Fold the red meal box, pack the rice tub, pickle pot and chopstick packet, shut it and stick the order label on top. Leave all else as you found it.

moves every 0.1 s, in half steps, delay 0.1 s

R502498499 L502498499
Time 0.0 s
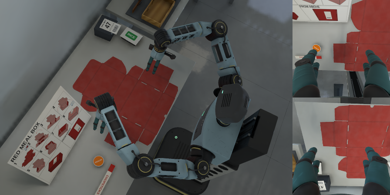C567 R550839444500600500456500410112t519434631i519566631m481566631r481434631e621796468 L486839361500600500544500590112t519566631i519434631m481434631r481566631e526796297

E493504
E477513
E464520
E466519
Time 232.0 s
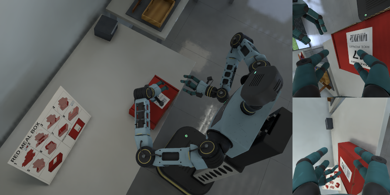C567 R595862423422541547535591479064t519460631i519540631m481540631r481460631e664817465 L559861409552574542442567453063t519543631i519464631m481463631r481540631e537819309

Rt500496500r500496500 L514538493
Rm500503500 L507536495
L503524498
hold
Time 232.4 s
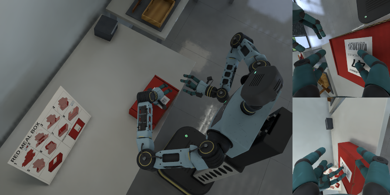C567 R594862423422541547535591479074t519455631i519545631m481545631r481455631e664817465 L563866407552574542442567453074t519545631i519455631m481455631r481543631e539822307

L503510501500500500500r500503500
Lr500505500
Lr500506500
Lt500505500r500507500
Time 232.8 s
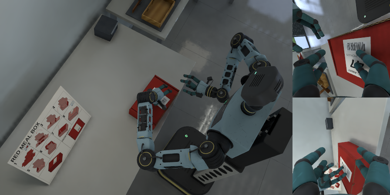C567 R595862423422541547535591479075t519454631i519546631m481545631r481455631e664817465 L562866407551575542442566453072t519543631i519455631m481454631r481542631e539822307

L503500501t500505499r500508499
L503490501t500506499r500509499
L503480501r500509499
L503472498t500504500r500508499
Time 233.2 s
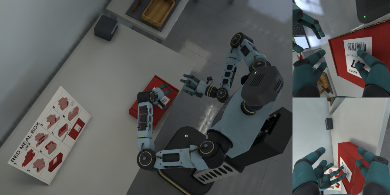C567 R595862423422541547535591479075t519454631i519546631m481545631r481455631e664817465 L563866407552575542442566453076t519547631i519454631m481454631r481545631e539822308

L517476496502504499500t500499500r500502500
L534486496500508500500r500497501
L539502497500510500500
L535514498t500498501
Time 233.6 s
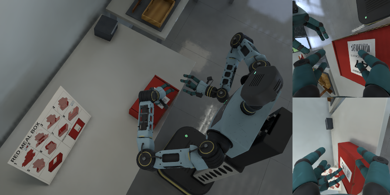C567 R595862423422541547535591479075t519454631i519546631m481545631r481455631e664817465 L566863406553574541441567455076t519547631i519454631m481454631r481549631e538821307

L522524497r500498500
L511530495500502500500t500499500
L507526495
hold
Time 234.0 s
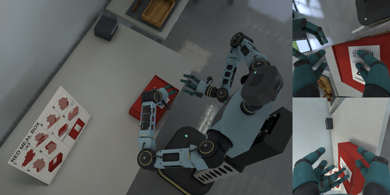C567 R595862423422541547535591479075t519454631i519546631m481545631r481455631e664817465 L569866406554575540440567456074t519544631i519454631m481454631r481543631e539823308

hold
Lt500503500r500504500
Lr500506500
Lt500505501
L504500499r500507500
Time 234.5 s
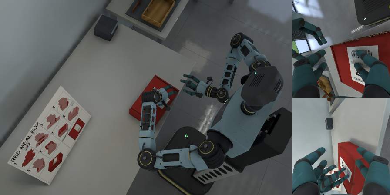C567 R595862423422541547535591479075t519454631i519546631m481545631r481455631e664817465 L569867406553575539439566456072t518543631i519454631m481454631r481542631e539823308

L504482499t500506501r500508501
L502464496r500508500
R502498499 L494450487t501504500r500507500e486476487
L484446470t500500499i500498500m500499500r500501500
